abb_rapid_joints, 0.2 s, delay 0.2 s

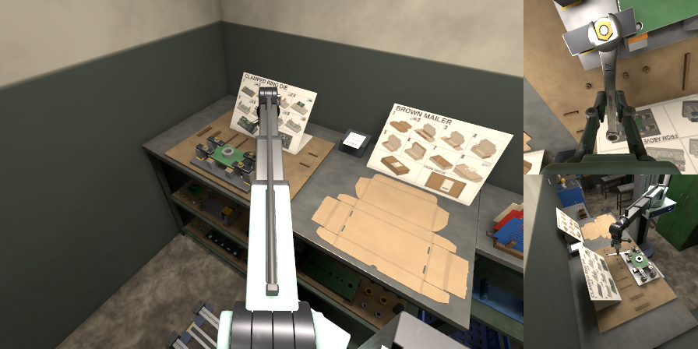R joints 56 95 160 160 0 -94 49, 483 -646 122, 0 -1 -100, 96 -27 0, 17. Torso joints 658. Base. Camera 2 102 792, 41 -59 -70, -83 -56 0
MoveAbsJ [56.1,94.5,159.6,159.6,-0.1,-94.2,49.3], vmax, fine, tool0;
g_MoveTo 16.7;
Set_torso [658.1];
Set_base [0.0,0.0,0.0];

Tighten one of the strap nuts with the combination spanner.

MoveAbsJ [56.5,94.6,156.6,156.6,-0.1,-94.4,53.4], vmax, fine, tool0;
g_MoveTo 8.5;
Set_base [0.1,0.0,0.0];
